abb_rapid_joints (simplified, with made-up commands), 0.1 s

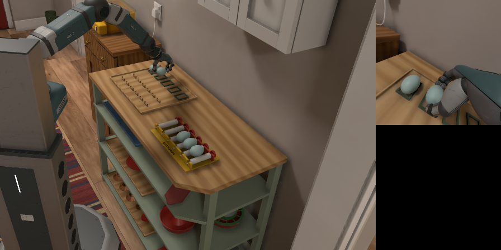R joints 35 65 71 5 25, 675 -392 50, 22 16 -96, 58 -81 0, 51, tips 15 14 124, 21 80 126, 4 81 125. Torso joints 633. Base. Camera -1063 -580 976, 81 1 -59, 6 -100 6
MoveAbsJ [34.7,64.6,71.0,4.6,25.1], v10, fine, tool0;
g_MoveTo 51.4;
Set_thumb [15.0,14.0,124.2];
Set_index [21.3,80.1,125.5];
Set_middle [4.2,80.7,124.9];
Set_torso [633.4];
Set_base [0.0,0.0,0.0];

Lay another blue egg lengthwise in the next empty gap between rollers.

MoveAbsJ [35.9,57.5,77.3,5.2,23.4], v300, fine, tool0;
g_MoveTo 36.7;
Set_thumb [15.7,21.3,123.5];
Set_index [21.0,74.4,125.2];
Set_middle [4.3,79.2,124.8];
